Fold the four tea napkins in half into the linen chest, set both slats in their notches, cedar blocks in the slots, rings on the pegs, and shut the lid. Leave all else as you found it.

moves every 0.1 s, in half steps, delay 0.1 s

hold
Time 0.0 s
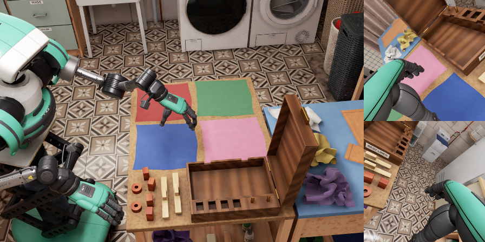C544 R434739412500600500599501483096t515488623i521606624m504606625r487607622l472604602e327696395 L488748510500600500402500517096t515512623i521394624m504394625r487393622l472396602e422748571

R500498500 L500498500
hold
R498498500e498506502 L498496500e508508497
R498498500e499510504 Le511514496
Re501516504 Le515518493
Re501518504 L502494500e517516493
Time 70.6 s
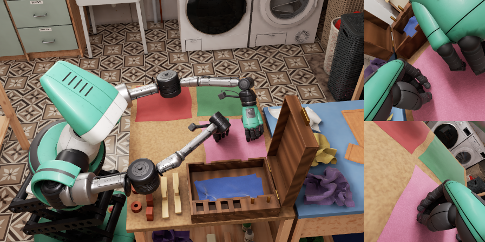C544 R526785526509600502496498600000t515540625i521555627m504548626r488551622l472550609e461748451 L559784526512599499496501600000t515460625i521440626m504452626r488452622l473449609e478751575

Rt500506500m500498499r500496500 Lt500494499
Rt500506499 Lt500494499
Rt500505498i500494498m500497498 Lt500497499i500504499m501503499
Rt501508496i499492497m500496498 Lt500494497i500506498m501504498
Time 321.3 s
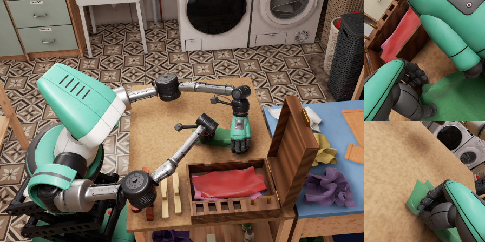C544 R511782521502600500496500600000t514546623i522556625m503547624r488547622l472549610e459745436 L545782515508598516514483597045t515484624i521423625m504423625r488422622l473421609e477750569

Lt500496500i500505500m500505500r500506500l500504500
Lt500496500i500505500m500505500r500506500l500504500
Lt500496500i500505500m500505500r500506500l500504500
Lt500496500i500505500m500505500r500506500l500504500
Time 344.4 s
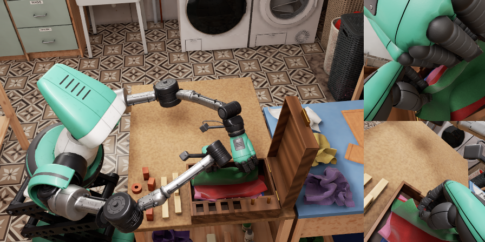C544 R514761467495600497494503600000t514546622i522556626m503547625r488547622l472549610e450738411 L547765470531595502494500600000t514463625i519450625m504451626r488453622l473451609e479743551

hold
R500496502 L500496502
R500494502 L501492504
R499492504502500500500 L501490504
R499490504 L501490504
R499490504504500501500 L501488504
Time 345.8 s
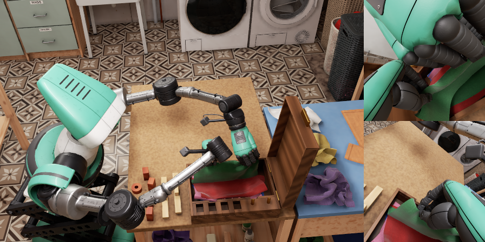C544 R514758471494600502494498600000t514546622i522556626m503547625r488547622l472549610e451737413 L547760475531595504493498600000t514463625i519450625m504451626r488453622l473451609e478740551

R499498506 L499496506
L499498504502498500500
hold
hold
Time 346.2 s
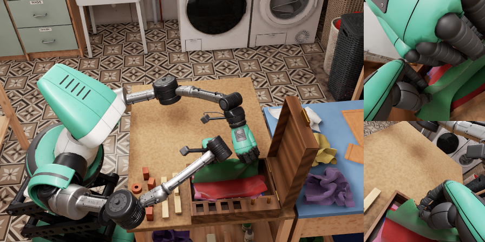C544 R514757473494600503494496600000t514546622i522556626m503547625r488547622l472549610e452738413 L548759476530595506493497600000t514463625i519450625m504451626r488453622l473451609e478740552

hold
hold
hold
hold
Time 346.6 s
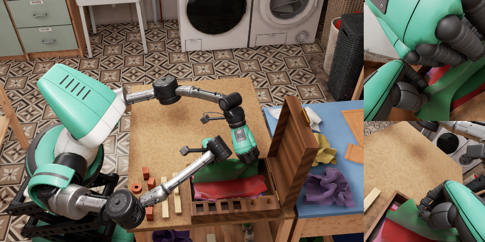C544 R514758473494600503494496600000t514546622i522556626m503547625r488547622l472549610e452738413 L547759476530595506493496600000t514463625i519450625m504451626r488453622l473451609e478740552

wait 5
R499498506 L499500504
R500500510e499494504 L500500510
R501500516 L501500514
R501500516 L501502516
R503506514 L500508512498500500500
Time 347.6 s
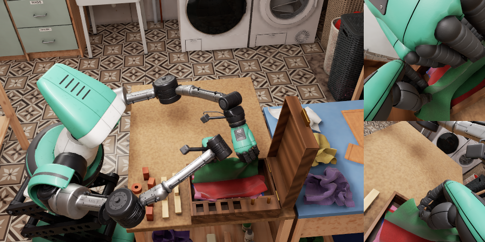C544 R514758475494600503494496600000t514546622i522556626m503547625r488547622l472549610e452737415 L548760478531595506493496600000t514463625i519450625m504451626r488453622l473451609e478740554

R502510510498500500500 L499514504498502500500
R501514504496500499500 L500516500498502498500e499504514
R498514500496500499500 L500516500496502499500
R498512498 L498512502
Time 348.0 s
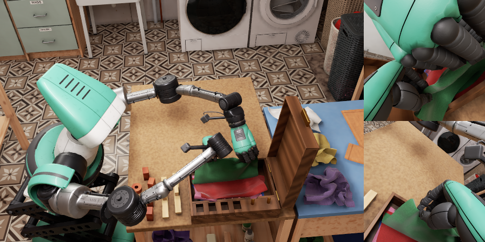C544 R515760476495600501494498600000t514546622i522556626m503547625r488547622l472549610e452737415 L548763479531595504493498600000t514463625i519450625m504451626r488453622l473451609e478742557

R500512498498500500500 L498512500
L500506500498500500500
R500502500
hold
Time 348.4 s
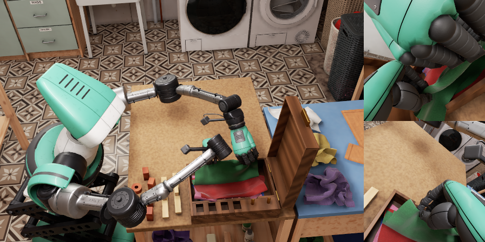C544 R515762476495600500494499600000t514546622i522556626m503547625r488547622l472549610e452738415 L548765479531595502494500600000t514463625i519450625m504451626r488453622l473451609e478743558

hold
hold
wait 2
R499502496498500500500 L500502498
R499504492496500499500 L499504494498500500500
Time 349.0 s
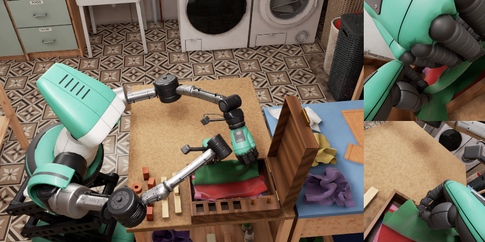C544 R515762476495600500494499600000t514546622i522556626m503547625r488547622l472549610e452738415 L548765479531595502494500600000t514463625i519450625m504451626r488453622l473451609e478743558

R500506488496500499500 L499508492496502499500
R499508486496500499500 L499508492496502499500
R499510486496500501500 L501510492496502499500
R499510484496500501500 L500510488496502499500
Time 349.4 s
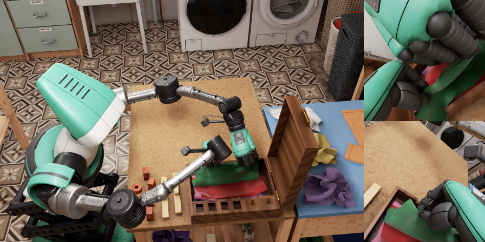C544 R515764473495600497494503600000t514546622i522556626m503547625r488547622l472549610e452739414 L548767477531595499495502600000t514463625i519450625m504451626r488453622l473451609e478745558

R501510482494500499500 L500512488494502499500
R501510482494500499500 L500512488
R499512482494500499500 L500512488494502501500
R499514482494500499500 L499512486494502499500
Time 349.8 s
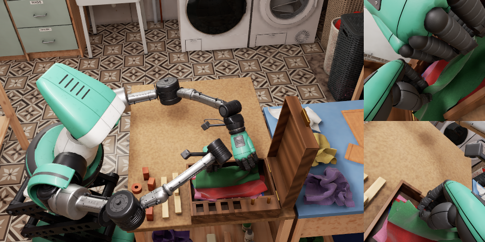C544 R515766470495600493494507600000t514546622i522556626m503547625r488547622l472549610e451739412 L548769474531595496496506600000t514463625i519450625m504451626r488453622l473451609e479747558

R501514482494500499500 L500512488494502499500
R501514482494500501500 L500512488494502499500
R501514482494498501500 L500512488
R501516482494498499500 L499512486496502499500
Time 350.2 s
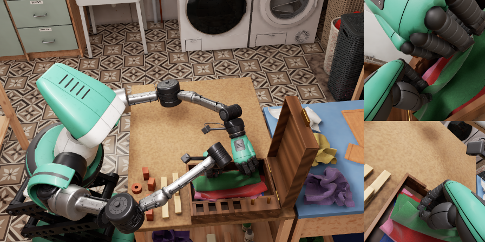C544 R515770465495599489494511599000t514546622i522556626m503547625r488547622l472549610e451740411 L548772471531594491498511599000t514463625i519450625m504451626r488453622l473451609e479750558

R499516482494500499500e494494491 L499512486494502499500
R499514484e494496491 L500512488
R499512486496500499500 L500512490496500501500
R499514486496500499500 L500510490494502501500
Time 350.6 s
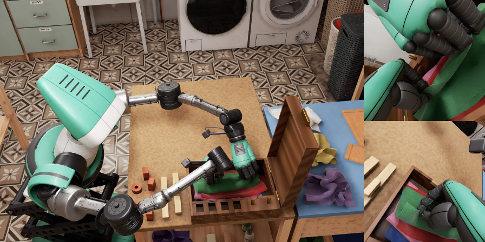C544 R515773462496599485493515599000t514546622i522556626m503547625r488547622l472549610e450740409 L548775468532594488499514599000t514463625i519450625m504451626r488453622l473451609e480752557

R499514486496500499500 L500510490494502499500
R500512488496500501500 L500508490
R501510492496500501500 L501506492498500498500
R501508492 L499506494
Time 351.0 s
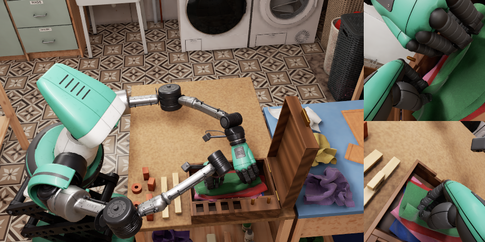C544 R515776459496598482493518598000t514546622i522556626m503548625r488547622l472549610e450741408 L548777466532594484499517599000t514463625i519450625m504451626r488453622l473451609e480754557

L499504496498502500500
hold
hold
hold
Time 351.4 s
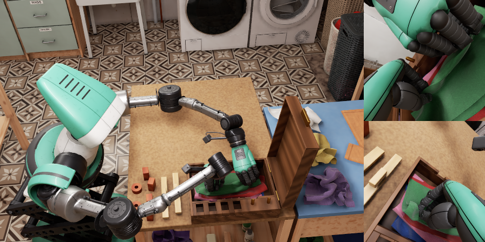C544 R515777458496598481493518598000t514547622i522556626m503548625r488547622l472549610e450741408 L548778465531593483500518598000t514463625i519450625m504451626r488453622l473451609e480755556

hold
Rt502508496i499492497m501498499r500502500l500502500 Lt502482493i501509496m501505497r500499500l499499500
Rt502497500i499500499m500507501r499510501l499507500 Lt501493497i502499500m500496499r499493500l500494500
Rt501484502i499508500m500517503r500514500l499517500 Lt500506499i501487500m500483501r500483500l499484501
Rt501480502i499511500m500514501r500515500l500518500 Lt500512500i500484500m500481501r500485500l500482500
Rm501511499r501509499 Lt500514500i500486499m501488499r501492499l500491499
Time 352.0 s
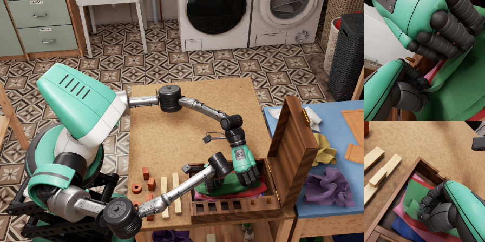C544 R515777458496598481493518598007t515538623i521561625m503559626r487558622l471561610e450741408 L548778465531593483500518598007t515464624i521443625m504440626r487441622l472440610e480755556

Rm500506499r500508500 Lt500507500i500493500r500494500l501494499
Ri500501500 Lt500502500m500500499r500495500
hold
Rm500501500
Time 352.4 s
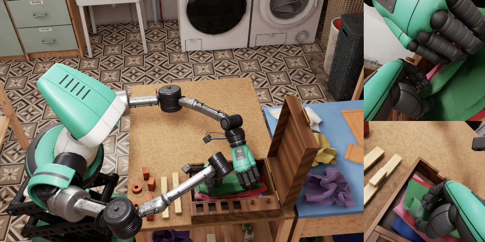C544 R515777458496598481493518598026t515526624i521568626m504566625r487568622l472569610e450741408 L548778465531593483500518598026t515474624i521432625m504433625r488433621l473431609e480755556

R499498496 L499498496
R499498494 L499498494
R499500492 L498498490
R498500490 L500498488
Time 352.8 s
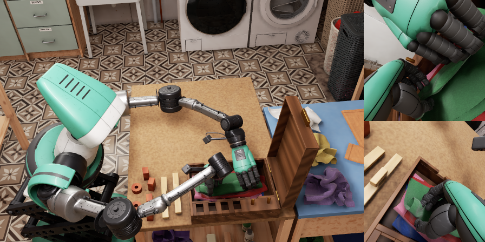C544 R515777457496598481493518598026t515526624i521568626m504567625r487568622l472569610e450741407 L548778464531593483500518598026t515474624i521432625m504433625r488432621l473431609e480755555

R500498488 L499498486
R500496488 L499496486
R500494490 L499496486
R500492490 L499494486
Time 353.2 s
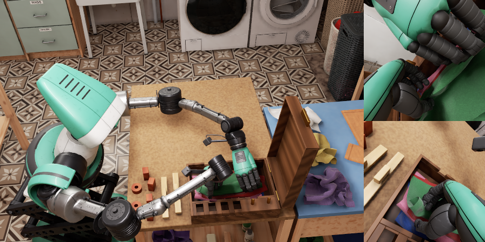C544 R515777455496598481493518598026t515526624i521567626m504567625r487568622l472569610e449741406 L548777461531593483500518598026t515474624i521432625m504433625r488432621l473431609e480754553

R500492490 L500492488
R499488492 L500486490
R499484494 L501482492e498484490
R499478496 L499478496
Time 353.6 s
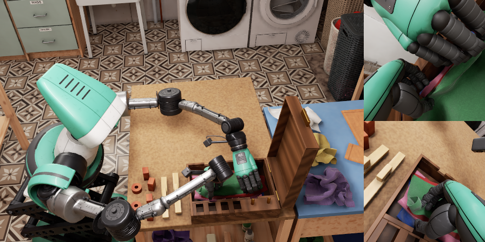C544 R515774453496598481493518598026t515526624i521567626m504567625r487568622l472569610e449740406 L548775459531593483500518598026t515474624i521432625m504433625r488432621l473431609e480752549

R500472500 L498472500
R499466506 L499466504
R498462511498500500500 L498460513
R497458515 L498458521
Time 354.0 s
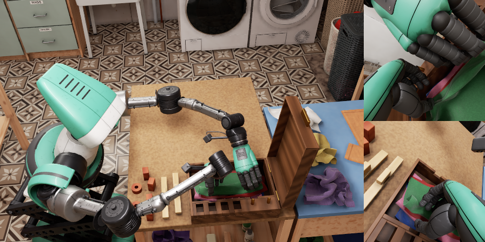C544 R516769453496598481493518598026t515526624i521567626m504567625r487568622l472569610e449739408 L548769459531593483500518598026t515474624i521432625m504433625r488432621l473431609e480750549

R498456521e502474524 L499456527
R498460525 L498460531
R499464529 L498466535
R498476525 L499474529
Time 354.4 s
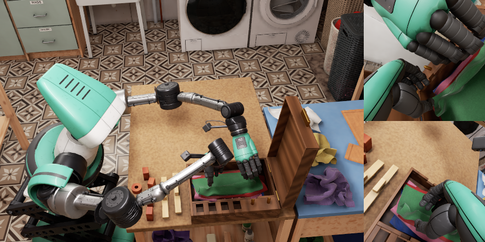C544 R515759458496598481493519598026t515526624i521567626m504567625r487568622l472569610e450733414 L548760466532593483500518598026t515474624i521432625m504433625r488432621l473431609e479746553

L499488514
R498498502
hold
hold
